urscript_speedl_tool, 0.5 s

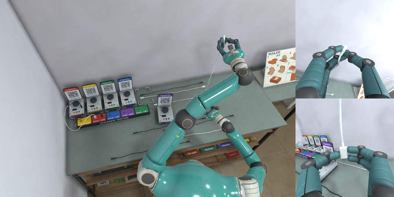R 347 1152 816, -60 -4 80, 80 0 60, 14, tips 0 -18 130, 12 13 131, -12 13 131. L 363 637 811, -12 -1 99, 88 -46 10, 0, tips 0 5 144, 12 -11 147, -12 -1 145. Base. Camera 1388, -1 80 59, 100 1 0

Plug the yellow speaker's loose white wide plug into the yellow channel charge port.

speedl(in_tool([0.039, 0.000, 0.001, 0.00, 0.00, 0.00]), a=5) # right
rq_move(255) # right
set_thumb([0.000, 0.008, -0.004]) # right
set_index([0.000, -0.005, -0.002]) # right
set_middle([0.000, -0.009, -0.005]) # right
speedl(in_tool([0.000, 0.000, 0.000, 0.00, 0.00, 0.00]), a=5) # left
rq_move(254) # left
set_thumb([0.000, 0.000, 0.000]) # left
set_index([0.000, 0.000, 0.000]) # left
set_middle([0.000, 0.000, 0.000]) # left
set_base([0.000, 0.000, 0.000])
